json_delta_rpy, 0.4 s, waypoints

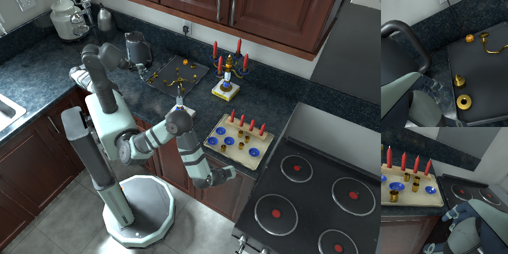R 406 -397 138, 7 41 -91, 99 -17 0, 32, tips 13 9 104, 12 70 105, 5 37 62, -9 34 55. L 353 480 62, 31 -26 -92, -63 -77 1, 43, tips 13 -2 104, 13 -79 107, 5 -36 62, -8 -34 55. Base. Camera 15 -857 1212, 27 56 -78, 89 -46 -1

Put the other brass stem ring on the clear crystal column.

{"right": {"position": {"x": -0.1, "y": 0.1, "z": 0.1}, "rotation": {"roll": 0.1, "pitch": 0.0, "yaw": 0.0}, "index": {"index_x": 0.0, "index_y": 0.2, "index_z": 0.0}, "middle": {"middle_x": 0.0, "middle_y": 0.0, "middle_z": 0.1}, "ring": {"ring_x": 0.0, "ring_y": 0.0, "ring_z": 0.1}}, "left": {"position": {"x": 6.1, "y": 1.4, "z": -7.8}, "rotation": {"roll": 0.4, "pitch": -0.1, "yaw": 1.7}, "grip": 0.34, "thumb": {"thumb_x": -0.3, "thumb_y": -10.5, "thumb_z": -0.1}, "index": {"index_x": 0.0, "index_y": 9.5, "index_z": -1.6}, "middle": {"middle_x": 0.0, "middle_y": 0.0, "middle_z": -0.1}, "ring": {"ring_x": 0.0, "ring_y": -0.4, "ring_z": 0.3}}, "base": {"forward": 0.0, "left": -0.1, "turn_left": 0.0}}
